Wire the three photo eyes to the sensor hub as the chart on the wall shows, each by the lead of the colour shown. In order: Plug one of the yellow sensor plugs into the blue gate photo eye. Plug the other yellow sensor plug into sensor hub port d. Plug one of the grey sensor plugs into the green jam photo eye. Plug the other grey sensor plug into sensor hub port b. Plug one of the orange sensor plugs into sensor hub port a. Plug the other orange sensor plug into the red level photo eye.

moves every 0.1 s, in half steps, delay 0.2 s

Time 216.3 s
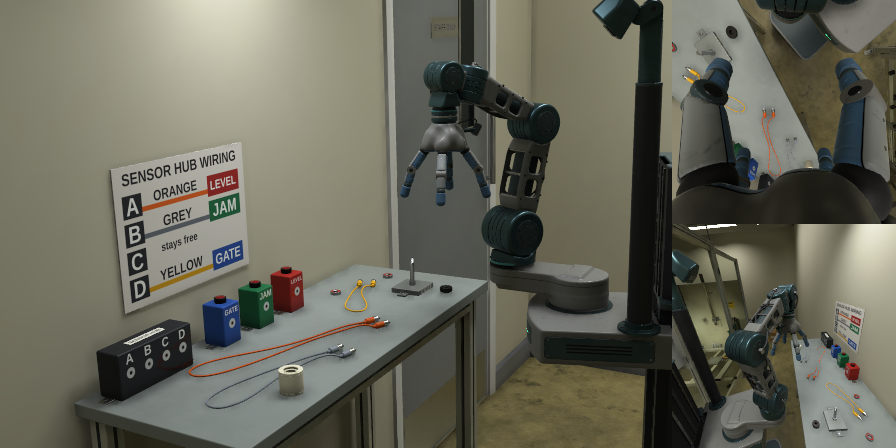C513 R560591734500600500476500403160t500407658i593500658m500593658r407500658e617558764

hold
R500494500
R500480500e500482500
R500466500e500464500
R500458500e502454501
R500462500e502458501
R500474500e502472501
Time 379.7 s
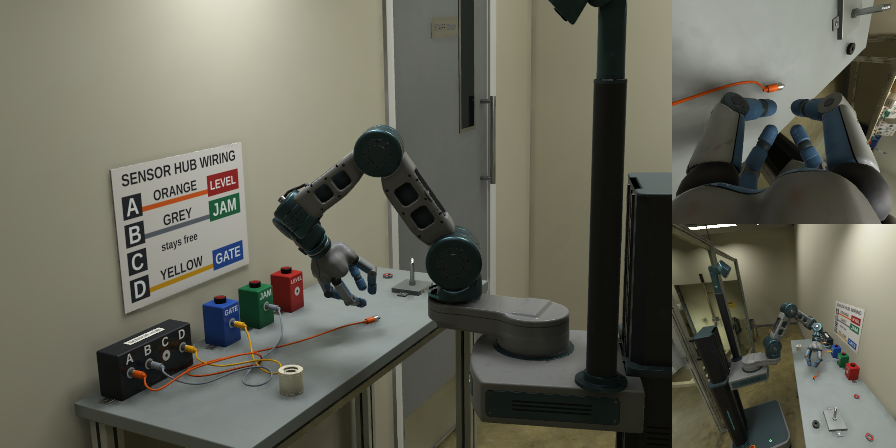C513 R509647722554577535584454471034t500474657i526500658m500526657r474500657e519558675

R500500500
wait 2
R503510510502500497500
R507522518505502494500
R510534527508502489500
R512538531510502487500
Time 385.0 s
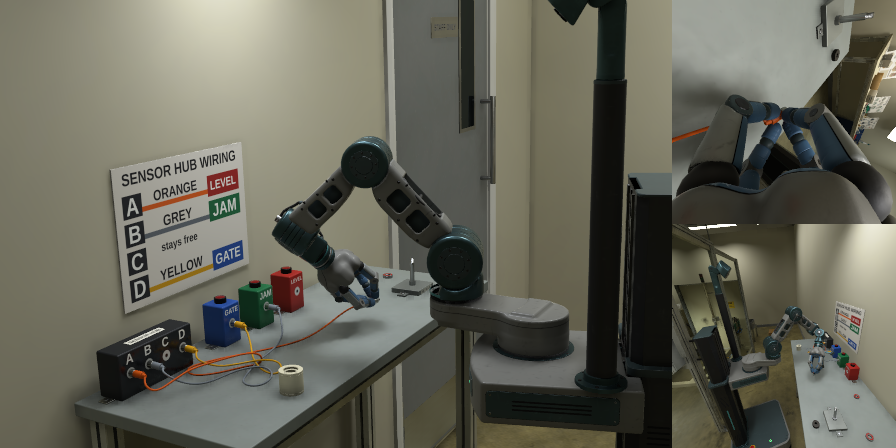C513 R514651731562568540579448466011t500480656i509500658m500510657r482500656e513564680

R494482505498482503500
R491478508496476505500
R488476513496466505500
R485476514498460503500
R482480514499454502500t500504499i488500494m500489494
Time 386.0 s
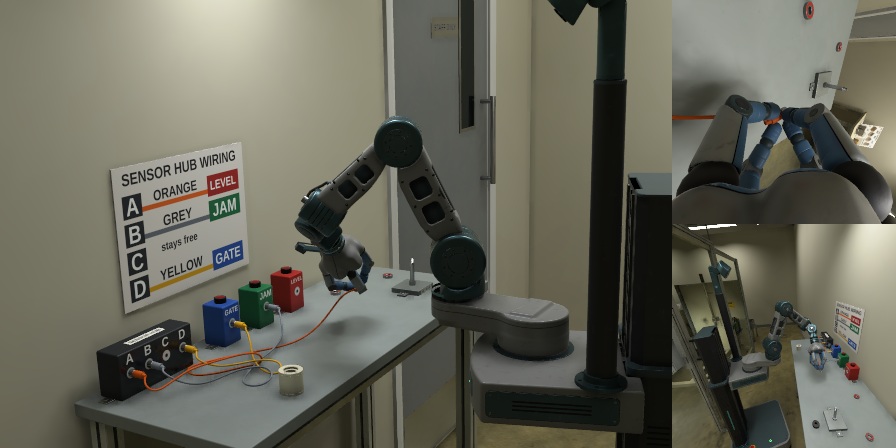C513 R507644737531571563586451514012t500480656i509500658m500510657r482500656e530553675

R480494517500446500500t500509495i481500487m500481488r514500492
R480496517500446500500t500510495i479500486m500479487r516500491
R482498517502448501500
R481498516502448501500e567492530
R481500516502448501500e569496541
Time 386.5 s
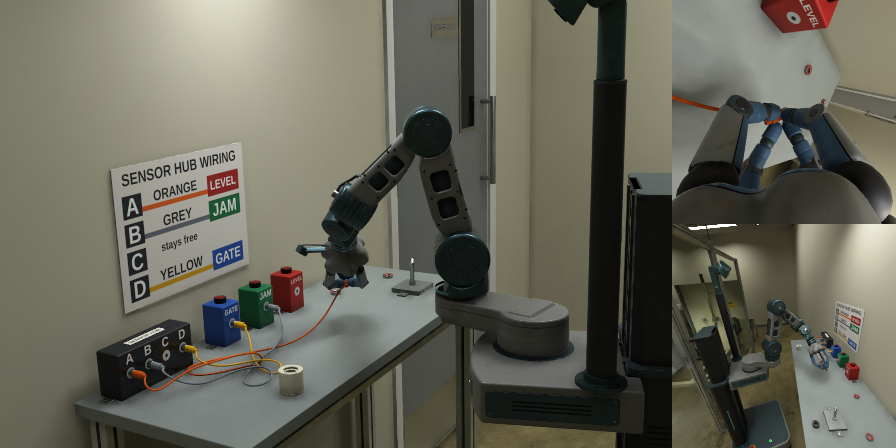C513 R500642742499570571570450551010t500481656i508500657m500510657r483500655e545549677

R484504518502448501500e568498546
R482506517502448501500e567500544
R482506517499446502500e565502543
R484506518499446502500e560502540
R481506518500448503500e549504539
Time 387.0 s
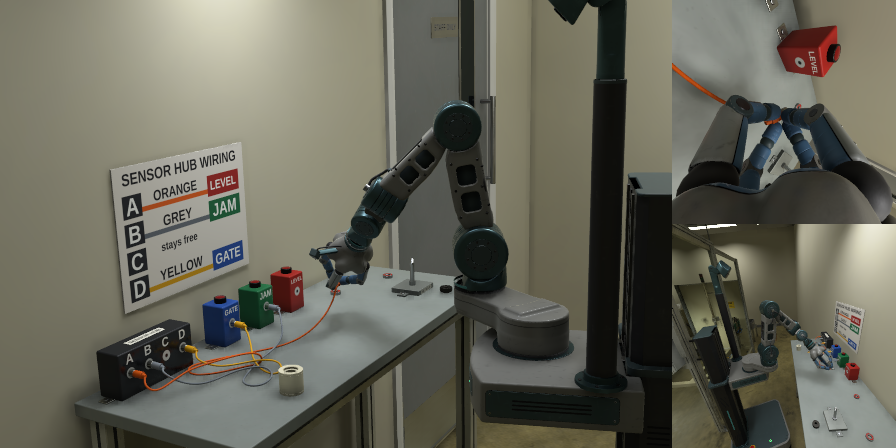C513 R494643745466568565540448576010t500481656i508500657m500510657r483500655e561548687

R476512519500452503500
R472520524499458502500
R470530527499472502500
R471534526499486502500
R477528518
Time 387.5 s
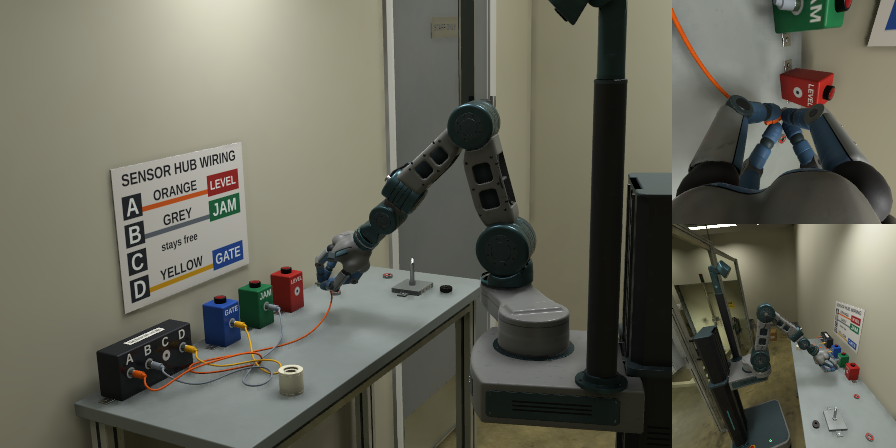C513 R488646750441568544504448585010t500481656i508500657m500510657r483500655e570550697

R487518510
R496508505t500508496i482500489m500482489r512500493
Rt500503499i489500494m500488494r506500497
Rt500502499i491500495m500491495r504500498
hold
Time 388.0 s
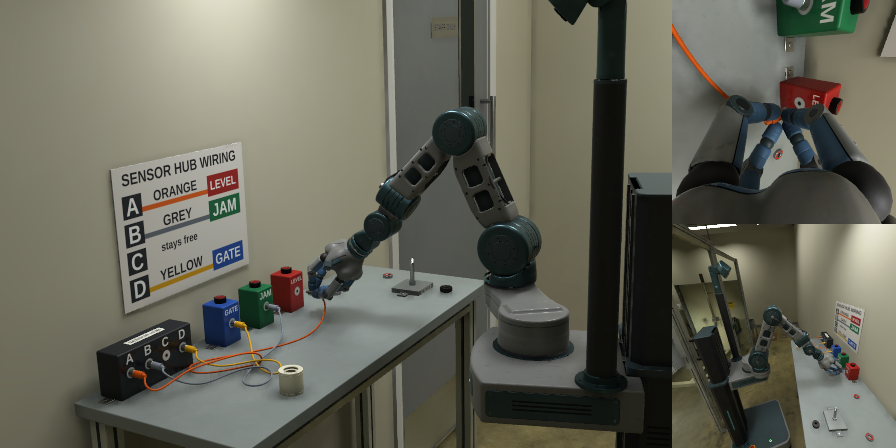C513 R483652754438568540499448586010t500481656i508500657m500510657r483500655e564553703

Rm500490495
R494502505t500507497i484500491m500484491r510500495
R483502510500500497500t500511494i478500486m500478486r517500491
R476502515
R479500512500500497500t500511495i478500486m500478486r517500491
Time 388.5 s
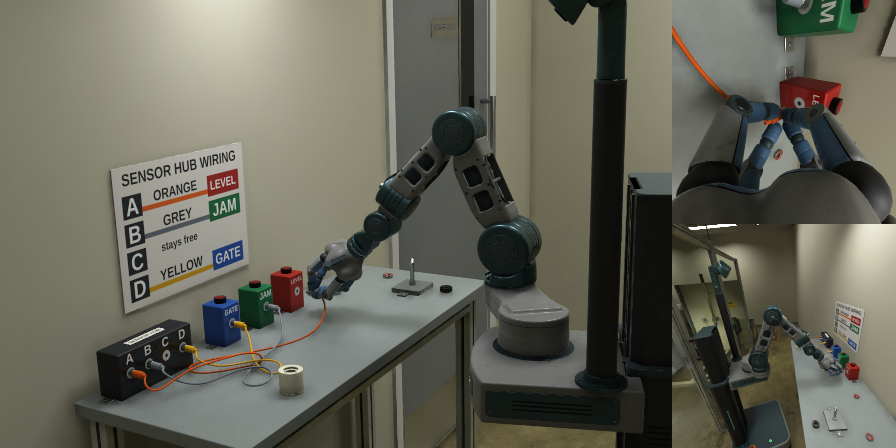C513 R482652754438568540499448586011t500480656i509500658m500510657r482500655e563554703

R484500511
R488498509
R491500506
R491500506
R489500504
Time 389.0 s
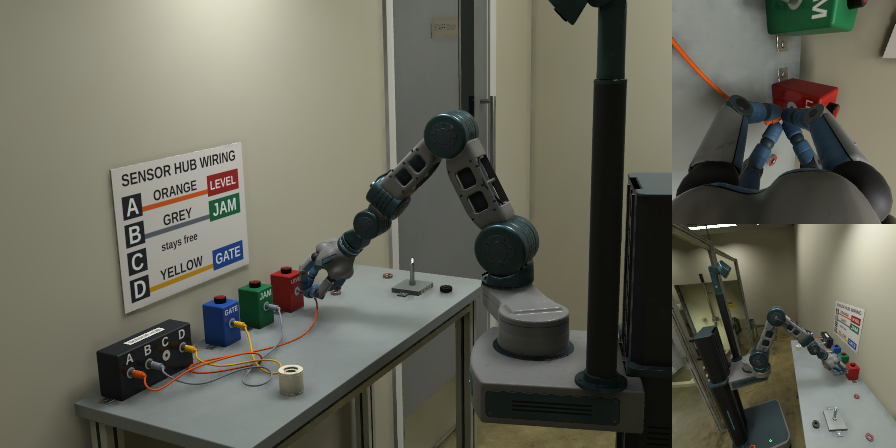C513 R478652757440569540498449586010t500481655i508500657m500510657r484500655e559555705

R485500506t500512494i476500484m500476485r518500490
R485500506t500515492i472500480m500472480r523500486
Rt500518490i468500476m500468476r526500483
Rt500519489i464500471m500464472r528500480
R493498502t500521487i461500466m500461467r532500476
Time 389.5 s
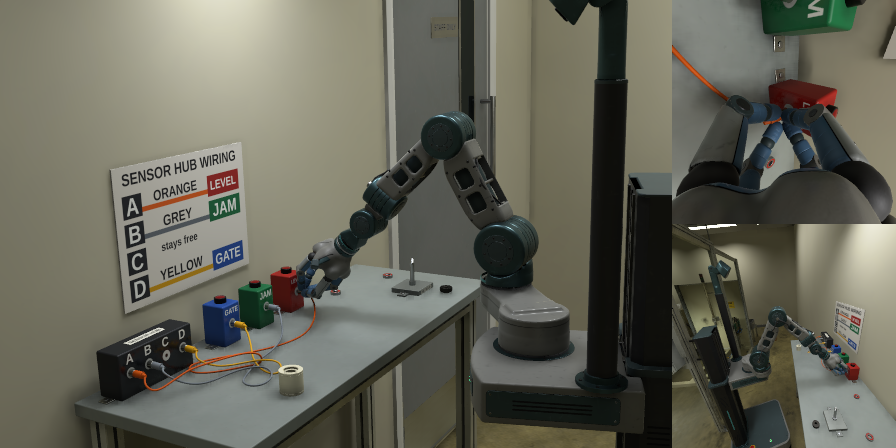C513 R476652758440569540498449586007t500483654i508500657m500510657r486500654e558556706

Rt500524484i458500461m500458462r535500471
hold
R496500502i459500462r535500472
Rm500459463
R497500500t500518490i470500475m500469475r527500482
Rt500506498i494500492m500492492r509500495
Rt500496503i512500500m500510500r495500503
Rt500495503i514500501m500512501r493500503
Rt500494503m500510502r492500504
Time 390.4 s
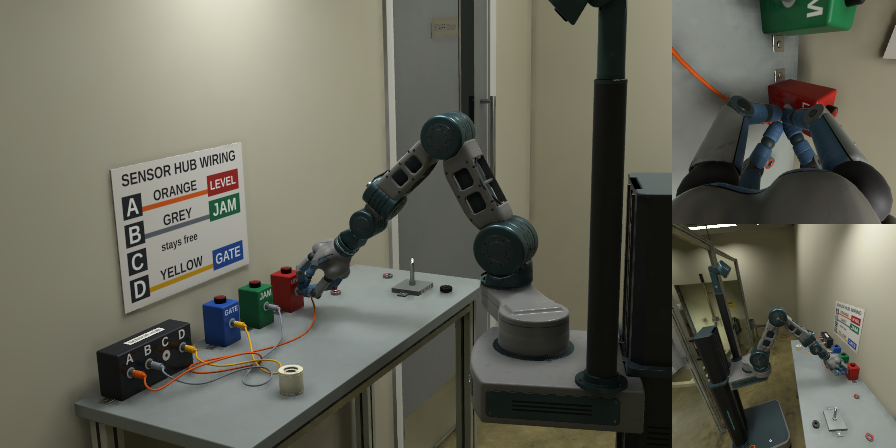C513 R476653758440569540498449586007t500483655i508500656m500510656r486500654e558556706

Rt500492502i510500501m500509501r489500503
R501504498504498505500t500493501i507500501m500506501r490500502
R501504498509496512500t500496500i507500501m500506501
R502502497511496516500t500500499m500506501r500500499
R502500497509496514500t500502499i505500501
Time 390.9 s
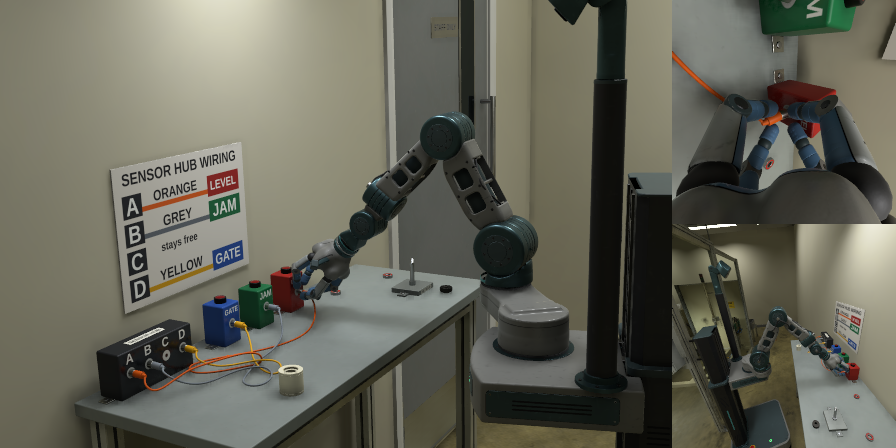C513 R476653758439568540499448585028t500474658i521500656m500521657r475500658e558556706

R502500497506498509500i504500502r503500499
Ri501500501m500503501
Ri499500500
Rt500503500i496500500m500497500r503500500
Rt500507497i488500495m500489495r511500495
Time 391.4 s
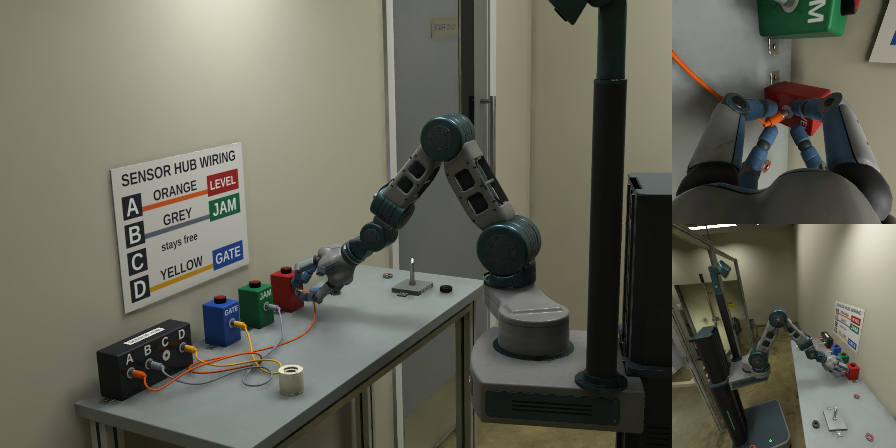C513 R476653757431559543502442582033t500475657i526500658m500527657r475500657e558557707

R499502502t500516492i474500487m500474487r525500487
Rt500524486i464500476m500464477r536500476
Rt500516492i479500487m500479488r525500486
Ri487500492m500487492r523500487
Rt500521488i479500484m500478484r532500478
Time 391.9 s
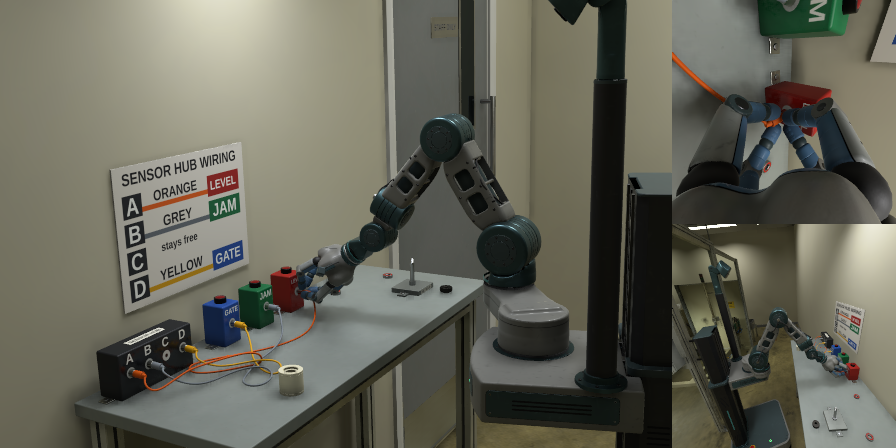C513 R476653758432559543502443582010t500481655i508500650m500510650r482500655e558557707

R500502500t500523486i476500482m500476482r535500475
Ri476500481m500475481r535500474
Rt500524485i475500480m500475480r536500473
R497500500m500474480
R494500501i474500479m500473479r537500472
R489498504
R484496505
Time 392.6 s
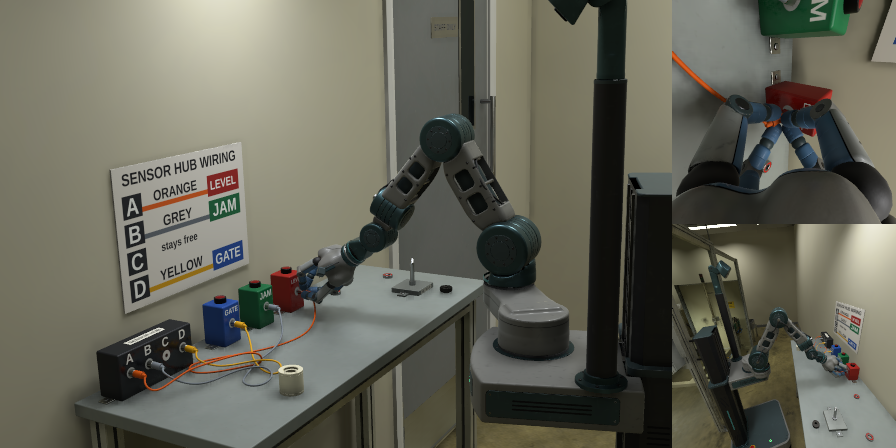C513 R476653758432559543502443582009t500482654i508500650m500509650r483500655e558557707

R478496509
R474496511
R474496511
R480498507
R482498507
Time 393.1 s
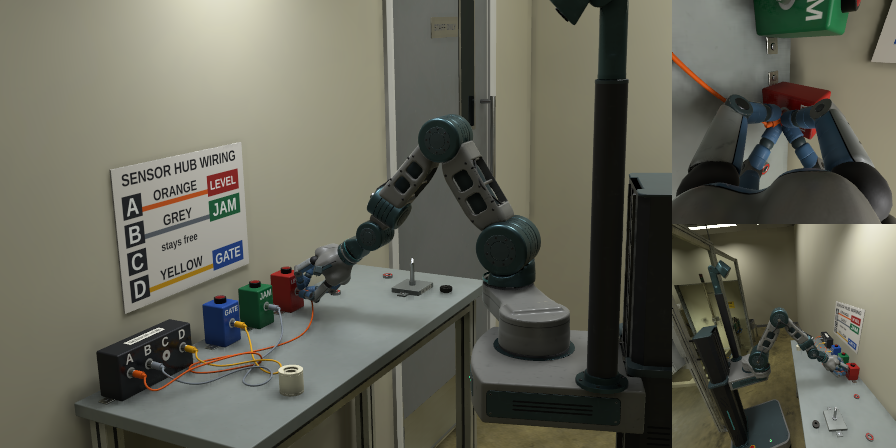C513 R474653758433560543501443582008t500482654i507500650m500509650r483500654e556558707

R486498505
hold
hold
R490500503
R496500502
R500500500
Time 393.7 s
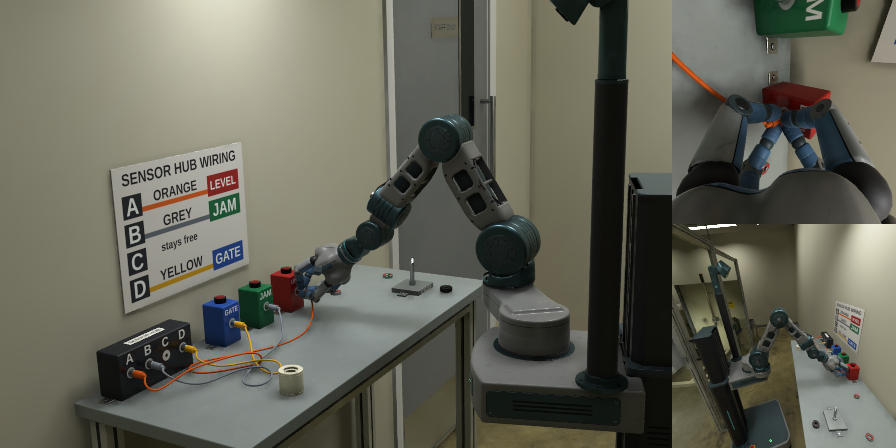C513 R474653758433560543501443582008t500482654i507500650m500509650r483500654e556557707

R504500498
hold
hold
Rt500519489i480500485m500479485r530500480
Rt500507497i493500496m500493496r511500495
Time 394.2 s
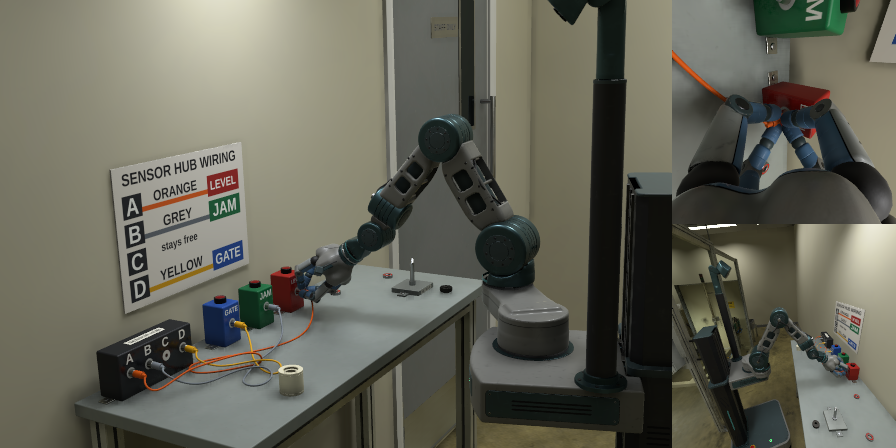C513 R475653758432559543502442582008t500482654i507500650m500509650r483500655e557557707

Rt500499500i501500500m500501500r499500500
Rt500498500i502500500m500502500r498500500
hold
hold
R504500498
R504496498t500501499r501500499
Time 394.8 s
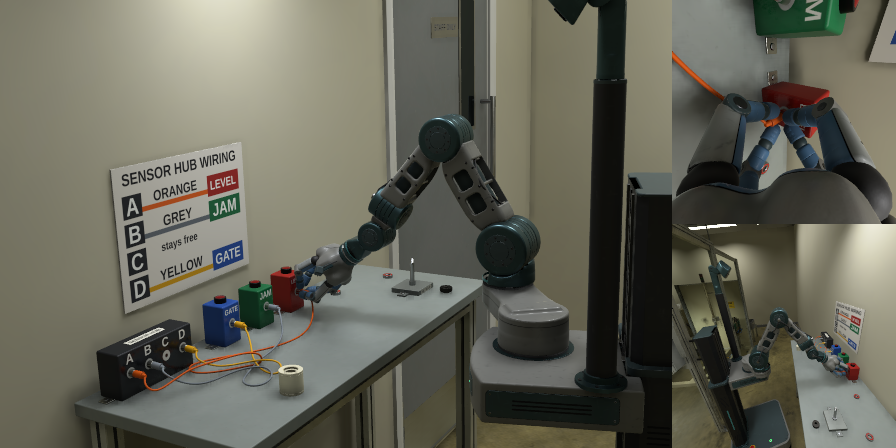C513 R475653758431559543502442582015t500479655i511500651m500513651r479500655e557557707

R505490496
R510480493
R516470489498500499500
R525462483496500495500t500500501i505500501m500503501r499500500
R532458481495500494500t500497502i510500504m500508504r497500502
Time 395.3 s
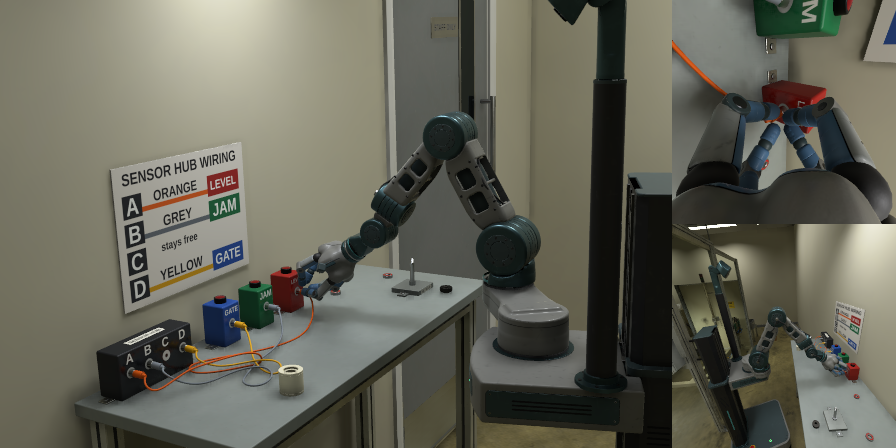C513 R477650757432559543502443582014t500479654i511500651m500513651r480500655e559556706

R533458479495500494500t500496503i512500505m500510505r495500502
R530462480496500492500t500496502i510500504m500509504
R524470485t500497501i507500503m500507503r496500501
R517480490498500496500r498500501
R509490494i503500501
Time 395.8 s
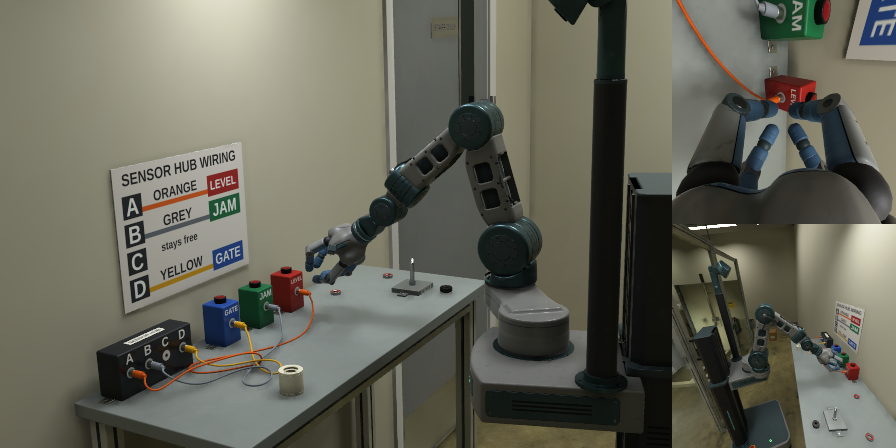C513 R484640752435564541499446584028t500476657i523500656m500522656r476500656e572550699

Rm500502501r499500501
R498498499
hold
hold
hold
R507490498t500493501i506500501m500506500r494500500
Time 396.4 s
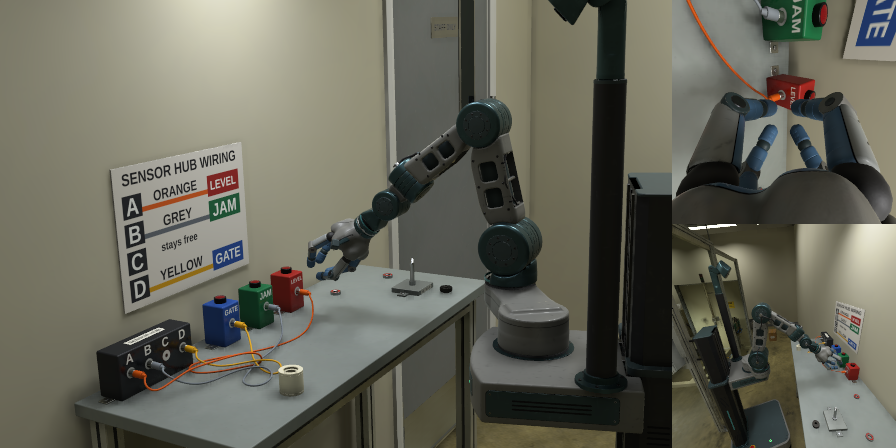C513 R486638751436565540498446584033t500474657i526500657m500526658r474500658e576549697

R516478492t500491501i508500501m500509500r492500500
R525462483t500492500i508500500
R530452480
R538442476
R542436474e581500468
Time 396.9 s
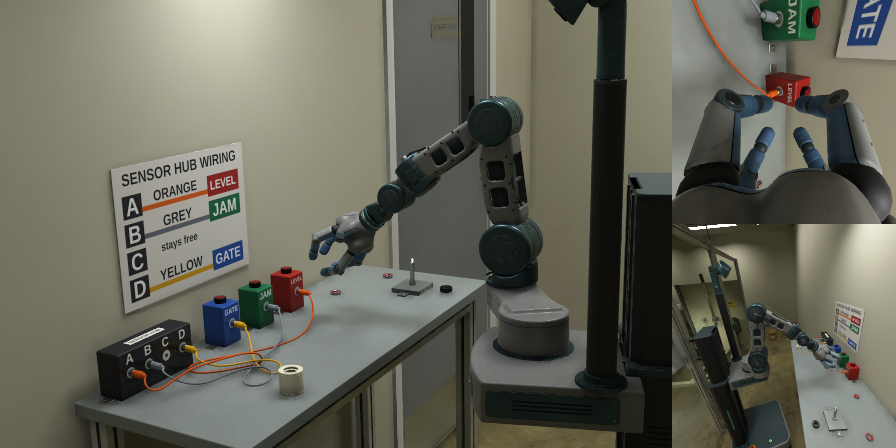C513 R490632749436565540498446584049t500466658i533500658m500534658r467500658e581548694

R539440474
R533450479
R522464484
R516476489
R508488496
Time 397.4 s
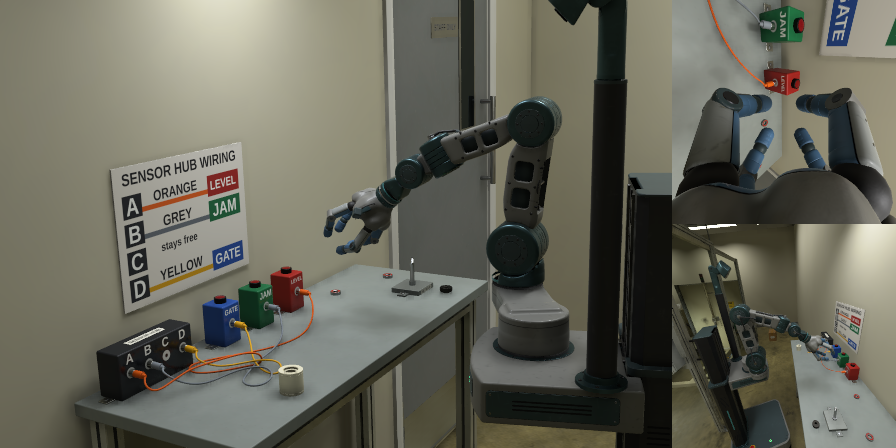C513 R500618743436565540498446584051t500465657i535500657m500535658r466500658e599548686

hold
hold
hold
hold
hold
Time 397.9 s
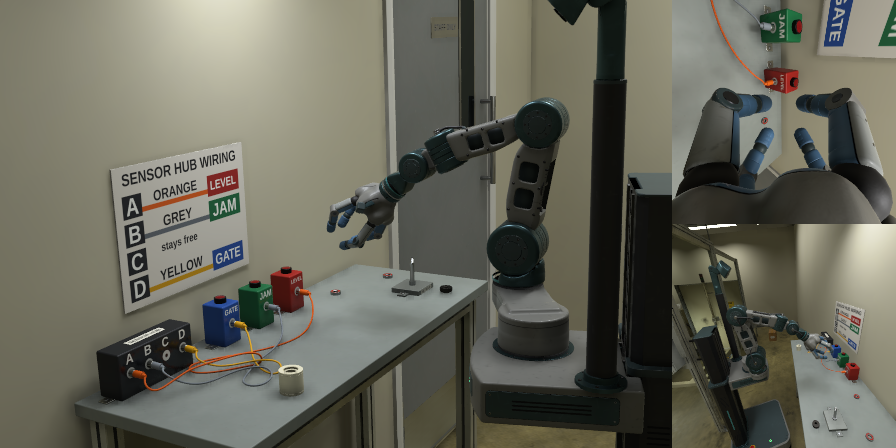C513 R501615742436565540498446584051t500465657i535500657m500535658r466500658e603549684

hold
hold
hold
hold
hold
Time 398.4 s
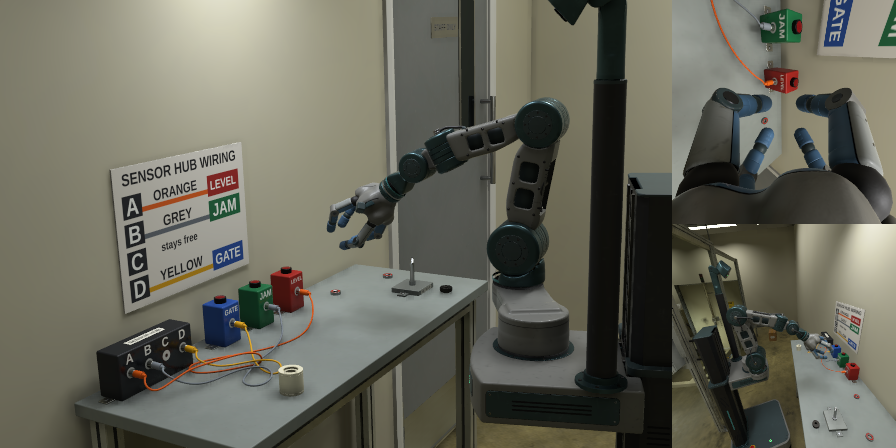C513 R501615742436565540498446584051t500465657i535500657m500535658r466500658e603549684

hold
hold
hold
hold
hold
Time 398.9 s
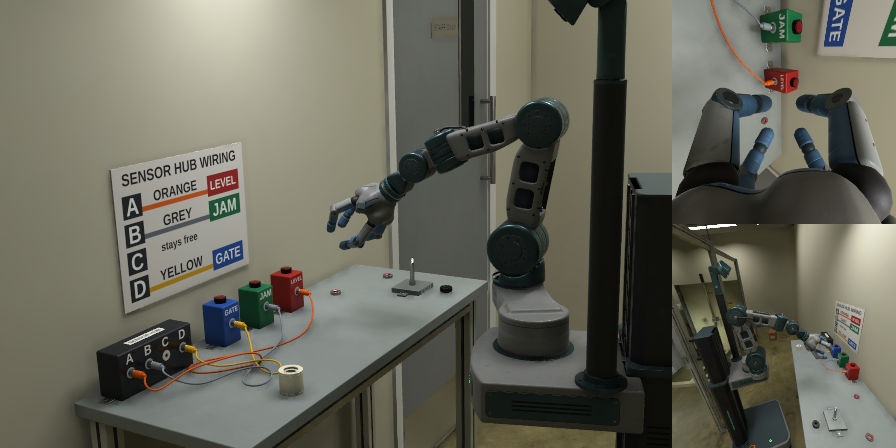C513 R501615742436565540498446584051t500465657i535500657m500535658r466500658e603549684

done
